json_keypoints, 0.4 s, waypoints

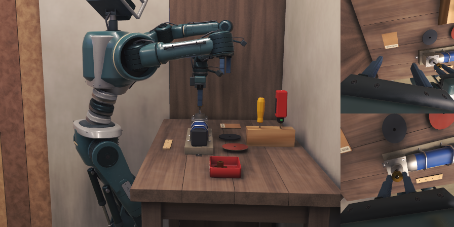R 380 -115 157, 0 1 -100, -49 -87 -1, 29. L 582 2 279, 0 -1 -100, -78 -62 0, 78. Base. Camera -504 -1701 448, 42 89 -18, 91 -42 0
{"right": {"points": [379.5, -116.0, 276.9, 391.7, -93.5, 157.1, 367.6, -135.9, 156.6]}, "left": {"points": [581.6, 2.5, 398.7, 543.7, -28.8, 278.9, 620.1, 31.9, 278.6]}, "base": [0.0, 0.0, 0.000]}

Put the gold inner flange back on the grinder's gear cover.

{"right": {"points": [379.5, -116.0, 271.9, 384.6, -105.8, 152.0, 374.6, -123.5, 151.8]}, "left": {"points": [581.5, 2.6, 398.8, 543.6, -28.8, 278.9, 620.1, 32.0, 278.6]}, "base": [-0.1, -0.1, 0.000]}
